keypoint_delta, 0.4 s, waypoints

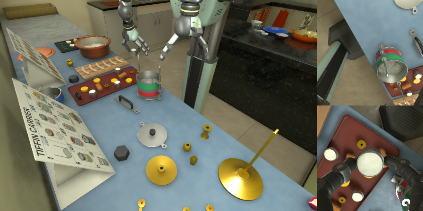R -148 416 977, 6 97 25, 97 0 -24, 36, tips 0 -28 145, 23 91 138, 0 26 147, -23 91 138. L 103 275 595, 0 100 1, -98 0 -18, 126, tips 0 86 139, 23 -84 140, 0 -84 140, -23 -84 140. Base. Camera 1456, 1 67 75, 100 -2 0

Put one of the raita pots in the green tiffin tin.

R572431392504500493477500512t500504499i500500500m500494499r500500500 L501500500t500500499i500499500m500500500r500500500 B500500500
